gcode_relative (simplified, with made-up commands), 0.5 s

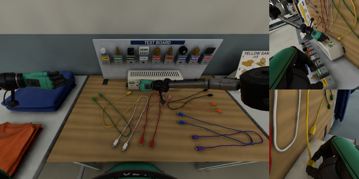R 622 -68 57, 78 2 -62, -11 99 -10, 1, tips 18 37 123, 16 61 125, 7 45 62, -10 43 56, -22 42 51. L 489 361 250, 88 -29 -37, 34 94 6, 15, tips 15 -25 124, 15 -67 125, 6 -44 74, -10 -40 66, -21 -39 60. Base. Head 0 43. Camera 106 1 570, 69 0 -72, 0 -100 0

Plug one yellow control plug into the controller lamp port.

T1 G91 G1 X-4.3 Y2.4 Z0.6 A0.1 B0.1 C0.2 S5.6
T1 M100 (thumb) -0.9 -30.7 12.6
T1 M100 (index) -6.3 32.3 14.4
M100 (base) 0.2 -0.3 0.0
